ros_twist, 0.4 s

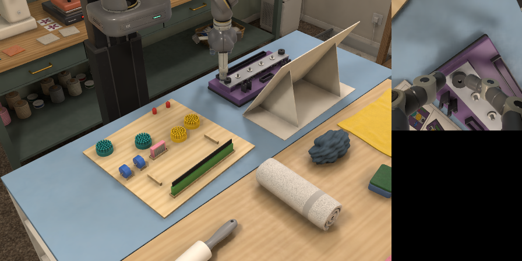R 487 167 975, -1 1 -100, -84 55 1, 25, tips 0 -27 175, 30 121 160, 0 21 177, -30 120 161. Base. Camera 1562 -632 1808, -65 41 -64, 56 83 -4

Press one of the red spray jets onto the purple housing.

twist: {linear: {x: -0.061, y: -0.214, z: -0.003}, angular: {x: 0.09, y: 0.10, z: -0.40}}
gripper: {position: 0.027}
thumb: {thumb_x: 0.000, thumb_y: -0.020, thumb_z: 0.007}
index: {index_x: 0.000, index_y: 0.007, index_z: -0.003}
middle: {middle_x: 0.000, middle_y: 0.036, middle_z: 0.014}
ring: {ring_x: 0.000, ring_y: 0.011, ring_z: -0.008}
cmd_vel: {linear: {x: 0.000, y: 0.000}, angular: {z: 0.000}}
